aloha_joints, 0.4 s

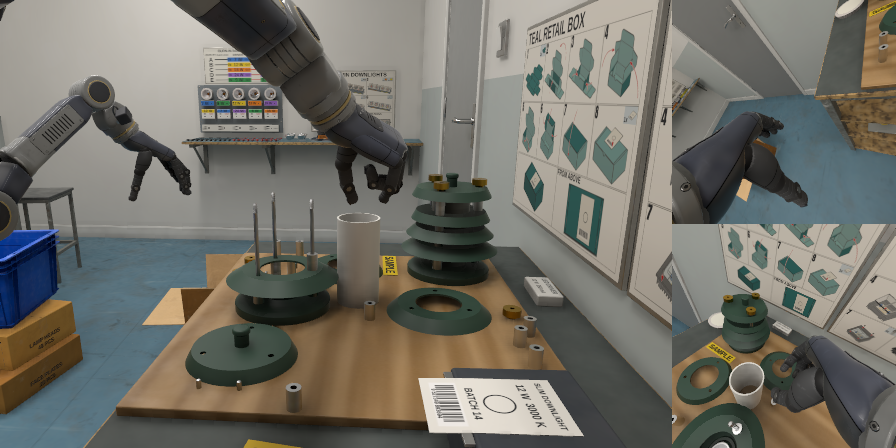R joints 76 96 -106 108 54 -41 91, 518 -313 193, 21 35 -91, 86 -51 0, 16, tips 15 26 125, 15 69 126, 6 44 74, -10 40 66, -21 39 60. L joints 17 9 1 118 11 -92 -15, 435 273 119, 0 0 -100, -100 0 0, 96, tips 15 12 123, 21 -106 124, 4 -106 125, -13 -107 122, -28 -104 102. Torso joints 588. Base. Camera 67 -813 321, 60 76 -25, 79 -62 0
[0.299, 0.153, 0.019, 2.067, 0.187, -1.599, -0.253, 1.00, 0.015, 0.012, 0.123, 0.021, -0.106, 0.124, 0.004, -0.106, 0.125, -0.013, -0.107, 0.122, -0.028, -0.104, 0.102, 1.328, 1.667, -1.847, 1.892, 0.948, -0.718, 1.595, 0.16, 0.015, 0.026, 0.125, 0.015, 0.069, 0.126, 0.006, 0.044, 0.074, -0.010, 0.040, 0.066, -0.021, 0.039, 0.060, 0.588, 0.000, 0.000, 0.000]

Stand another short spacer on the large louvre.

[0.299, 0.145, 0.019, 2.064, 0.186, -1.588, -0.255, 1.00, 0.015, 0.012, 0.123, 0.021, -0.106, 0.124, 0.004, -0.106, 0.125, -0.013, -0.107, 0.122, -0.028, -0.104, 0.102, 1.295, 1.623, -1.956, 1.550, 1.246, -0.483, 1.181, 0.16, 0.015, 0.026, 0.124, 0.014, 0.069, 0.126, 0.006, 0.044, 0.074, -0.010, 0.040, 0.065, -0.021, 0.039, 0.060, 0.591, 0.000, 0.000, 0.000]
